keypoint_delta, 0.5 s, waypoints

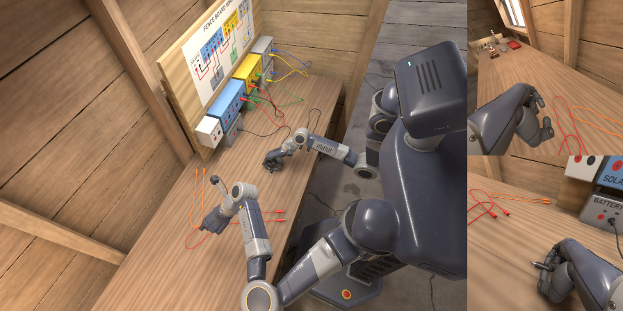R 23 1051 634, -15 90 -41, -94 0 35, 3, tips 18 33 106, 18 58 108, 7 44 75, -10 40 66, -21 40 59. L -232 868 330, -32 90 30, 68 0 73, 11, tips 17 -29 107, 17 -65 108, 6 -43 74, -10 -41 66, -22 -39 59. Base. Camera 1047, -13 81 58, 99 16 0

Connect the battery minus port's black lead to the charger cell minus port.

R500500500496501502504501499t501506497i501493497m500500494r500500495l501500497 L500500500497500497503500503t500500500i500499500m500500499r500500500l500500499 B500500500
